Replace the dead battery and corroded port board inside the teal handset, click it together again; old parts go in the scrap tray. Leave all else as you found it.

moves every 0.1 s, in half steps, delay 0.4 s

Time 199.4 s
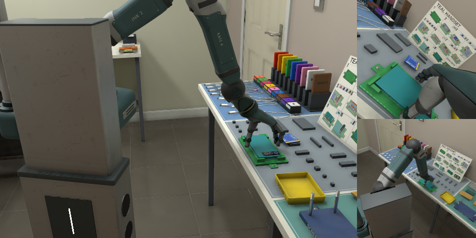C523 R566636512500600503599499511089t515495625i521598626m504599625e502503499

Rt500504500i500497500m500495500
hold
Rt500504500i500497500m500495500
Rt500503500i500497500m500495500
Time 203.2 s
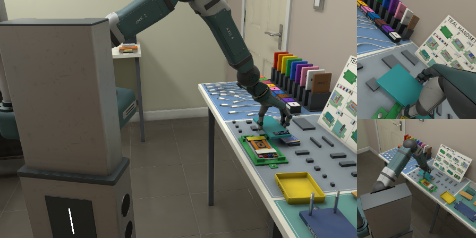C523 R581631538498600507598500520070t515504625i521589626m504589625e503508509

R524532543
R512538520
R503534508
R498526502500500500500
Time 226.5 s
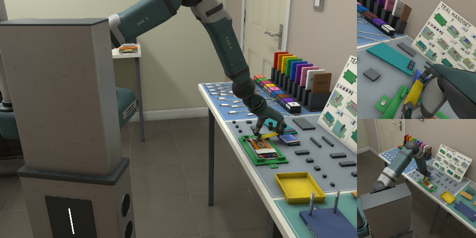C523 R577639531499599513600500508036t515512615i515580616m506545563e506511507

R498492500i500499500
R500494500t500502500m500500502
hold
hold
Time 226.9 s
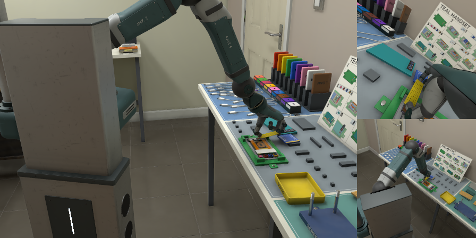C523 R577638531499599513600500508036t515512615i515581616m506545563e505510507

Rm500499501
hold
R500496500
R502484498500502500500m500500501
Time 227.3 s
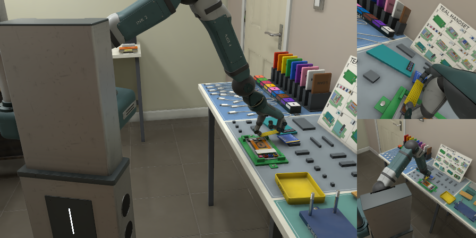C523 R577637530499599513600500508036t515512615i515581616m506545565e505509507

R510480488500504502500
R524486474499506504500
R536496461499508506500
R544500452499510506500t500502499
R548502447499512508500
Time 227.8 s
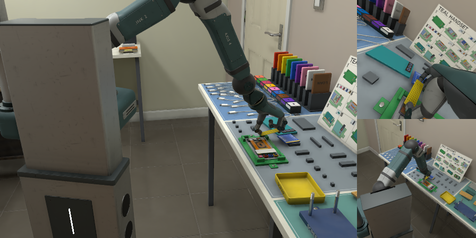C523 R577634530499599513600500507036t515512615i515581616m506544567e504508506

R549502445497512509500
R549502445497510509500
R549502443499510506500
R544506448499510506500
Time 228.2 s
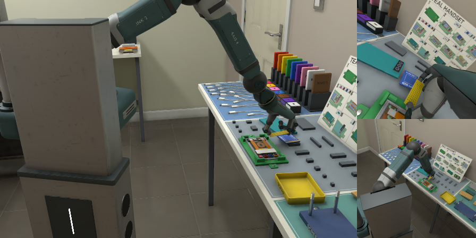C523 R584634522496599513600504500036t515512615i515581616m506544567e506510503

R537514457499508506500
R525522469499506504500m500500501
R511528484
R503526493i500499500
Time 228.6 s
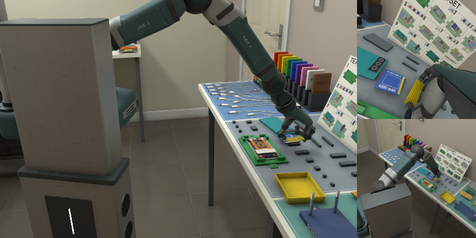C523 R594634511491599512599510493036t515512614i515581616m506544567e510515497

R500520498
R500514500
hold
hold
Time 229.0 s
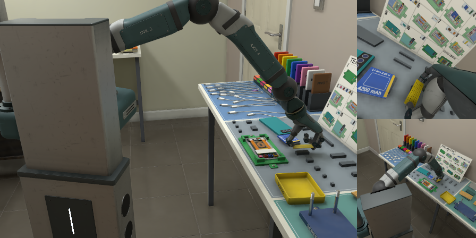C523 R599639506488598512599514489036t515512614i515581616m506544568e513521494

hold
hold
R500496500t500501500i500499500
R500494500t500501500i500499500
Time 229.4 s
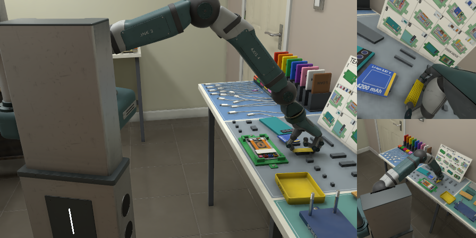C523 R599641506488599512599513489036t515512614i515582616m506544568e514524494

R500492500t500499502i500502503
R500492500t500496507i500501506
Rt500494509i500504509m500500501
R500498500t499496507m500500503
R500490500t500497504i500505503m500500505
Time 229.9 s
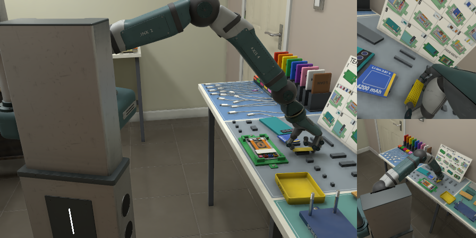C523 R599641506488599512599513489036t515512614i515582616m506544568e514523494

R500480500t502499502i500504501
R500476500t503498501m500500503
R500478500t501498500m500500502
R498486500t499498500
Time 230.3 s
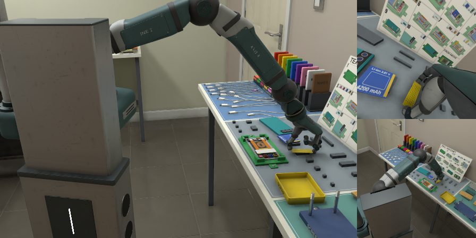C523 R599639506488599512599513489044t515506623i515586625m506544570e513523494

Rt498499500
hold
hold
R490500500498498500500
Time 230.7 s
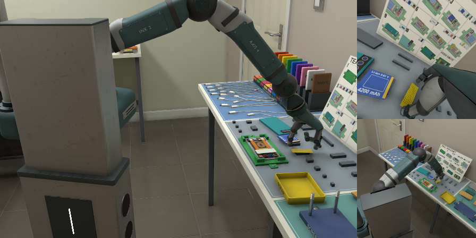C523 R599635506488599512599513489048t517504624i515590626m506544574e512520494

R478500500498496498500
R463498498497492494500
R451500498495490493500
R437498499493488493500
R427498499493486493500
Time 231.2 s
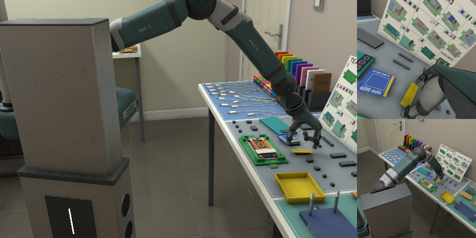C523 R597635506488599512599513490049t515503625i515590626m506544574e512519494

R422498497490484492500
R424500497490484492500
R433500498493488493500
R445500499493490495500
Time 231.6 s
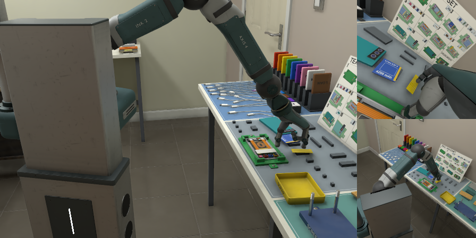C523 R586635505493599507600508497049t515503625i515590626m506544574e508512494

R459500499495492497500
R474500501496494499500
R488500500
hold
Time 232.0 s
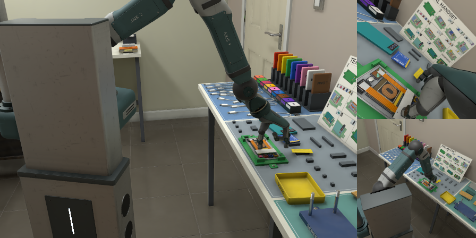C523 R572634504499600501600501507049t515503625i515590626m506544574e503504494

R500500500500500500500
R500500500
hold
R500502500
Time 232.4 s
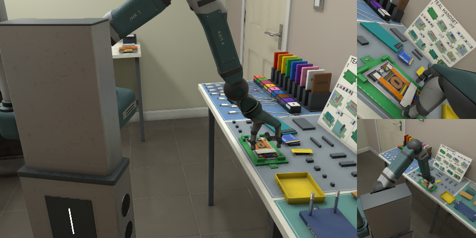C523 R567634504500600498599500511049t515503625i515590626m506544574e501502495

R500508500
R500512500
R500514500
R500514500t500502498i500497495
R500512500t500505492i500496493
R500508500i500496492
